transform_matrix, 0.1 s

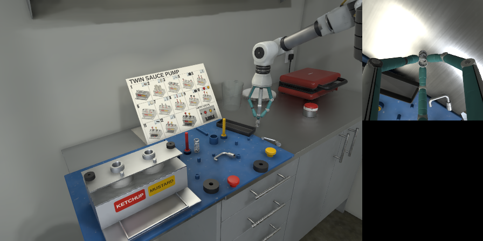R 31 -782 55, 0 0 -100, -66 75 0, 18, tips 0 -15 200, 14 8 199, -12 7 200. Base. Camera 381 203 525, 1 -90 -43, -100 2 -6
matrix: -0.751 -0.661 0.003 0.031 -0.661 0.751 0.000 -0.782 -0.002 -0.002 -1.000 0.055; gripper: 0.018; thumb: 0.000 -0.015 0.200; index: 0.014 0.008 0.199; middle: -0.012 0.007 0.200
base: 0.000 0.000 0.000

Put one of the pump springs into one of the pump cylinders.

matrix: -0.751 -0.661 0.003 0.032 -0.661 0.751 0.000 -0.781 -0.002 -0.002 -1.000 0.056; gripper: 0.000; thumb: 0.000 -0.004 0.195; index: 0.001 0.001 0.194; middle: 0.002 -0.001 0.194
